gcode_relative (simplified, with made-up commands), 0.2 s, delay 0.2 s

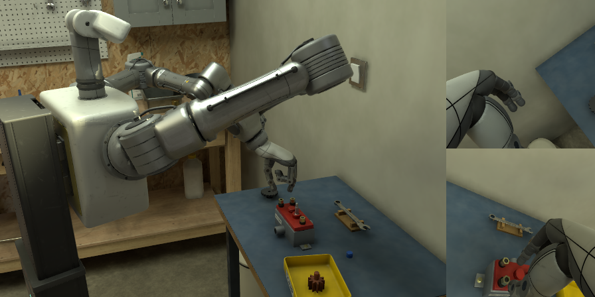R 498 -171 126, 0 -1 -100, 74 -68 1, 14, tips 15 32 134, 17 76 137, 7 47 80, -11 43 71. L 603 128 182, 0 0 -100, -95 31 0, 69, tips 12 -8 134, 25 -93 136, 7 -93 135, -11 -43 71. Base. Camera -232 -1016 692, 50 78 -37, 83 -55 -4

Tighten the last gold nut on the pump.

T1 G91 G1 X0.6 Y-0.6 Z-16.7 A0.3 B0.1 C1.4 S13.6
T2 G91 G1 X0.0 Y0.0 Z0.0 A0.0 B0.0 C0.0 S68.9
